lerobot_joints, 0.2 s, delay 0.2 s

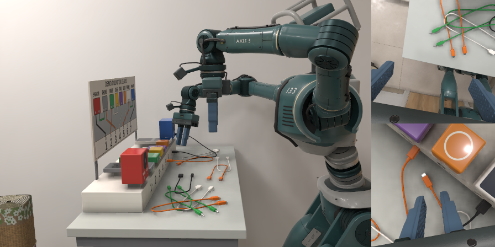R joints 103 57 -103 99 100 -70 -10, 511 -246 86, 19 23 -96, 77 -63 0, 22. L joints -15 123 35 111 125 -93 37, 362 319 244, 0 0 -100, 0 -100 0, 110. Torso joints 366. Base. Camera 334 1325 392, 10 -98 -14, -100 -10 -3
{"right_j1.pos": 102.8, "right_j2.pos": 56.5, "right_j3.pos": -102.6, "right_j4.pos": 98.7, "right_j5.pos": 99.8, "right_j6.pos": -70.1, "right_j7.pos": -10.0, "right_grip.pos": 20, "left_j1.pos": -15.0, "left_j2.pos": 122.7, "left_j3.pos": 34.8, "left_j4.pos": 111.4, "left_j5.pos": 125.3, "left_j6.pos": -92.5, "left_j7.pos": 36.6, "left_grip.pos": 100, "t1.pos": 365.8, "forward.pos": 0.0, "left.pos": 0.0, "turn_left.pos": 0.0}

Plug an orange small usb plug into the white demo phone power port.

{"right_j1.pos": 98.6, "right_j2.pos": 56.8, "right_j3.pos": -102.0, "right_j4.pos": 99.0, "right_j5.pos": 99.3, "right_j6.pos": -64.3, "right_j7.pos": -14.6, "right_grip.pos": 23, "left_j1.pos": -15.0, "left_j2.pos": 122.6, "left_j3.pos": 34.8, "left_j4.pos": 111.4, "left_j5.pos": 125.3, "left_j6.pos": -92.6, "left_j7.pos": 36.5, "left_grip.pos": 100, "t1.pos": 365.7, "forward.pos": -0.1, "left.pos": 0.0, "turn_left.pos": 0.0}
